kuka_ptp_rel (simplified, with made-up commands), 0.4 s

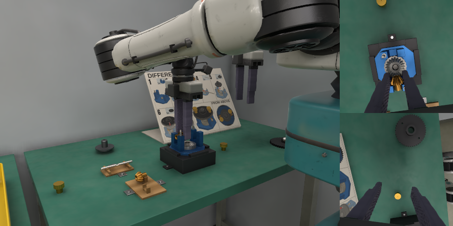R joints 106 37 -106 89 -78 84 -24, 510 -200 182, 0 0 -100, -96 29 0, 66. L joints 77 20 -79 84 -103 94 -27, 501 73 98, 0 -1 -100, -100 -2 0, 28. Torso joints 377. Base. Camera -154 526 351, 83 -51 -23, -53 -85 -1

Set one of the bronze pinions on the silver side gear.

L: PTP_REL {A1 -1.12, A2 0.15, A3 -0.69, A4 -0.26, A5 -0.89, A6 -1.29, A7 -0.31}
L: GRIP(17.6)
